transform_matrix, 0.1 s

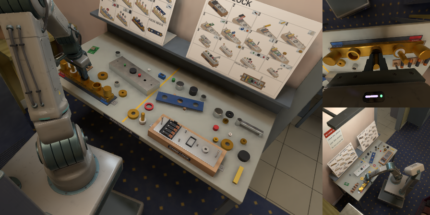R 450 208 72, 18 -4 -98, 23 97 0, 15. Base. Camera -171 -319 745, 65 15 -75, 34 -93 11
matrix: -0.957 0.232 0.176 0.450 0.228 0.973 -0.042 0.208 -0.181 0.000 -0.984 0.072; gripper: 0.015
base: 0.000 0.000 0.000

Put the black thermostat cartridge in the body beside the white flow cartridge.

matrix: -0.958 0.231 0.169 0.451 0.227 0.973 -0.043 0.208 -0.174 -0.003 -0.985 0.055; gripper: 0.000
